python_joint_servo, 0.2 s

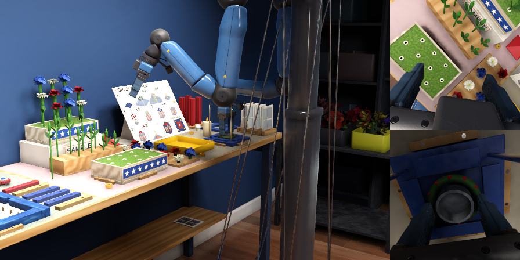R joints 2 -10 101 0 -91 -3, 374 -228 891, 0 0 -100, 0 100 0, 67. L joints 26 -2 138 0 -109 14, 419 378 1152, 42 20 -89, 61 -79 11, 94. Torso joints 845. Base. Camera -957 1899 1425, 57 -80 -21, -81 -58 0
right.servo_j([0.041, -0.169, 1.761, 0.000, -1.592, -0.046])
right.gripper.move(0.067)
left.servo_j([0.449, -0.029, 2.410, 0.002, -1.900, 0.236])
left.gripper.move(0.094)
torso.move(0.845)
base.move(0.000, 0.000, 0.000)

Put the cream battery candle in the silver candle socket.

right.servo_j([0.068, -0.171, 1.868, 0.000, -1.697, -0.073])
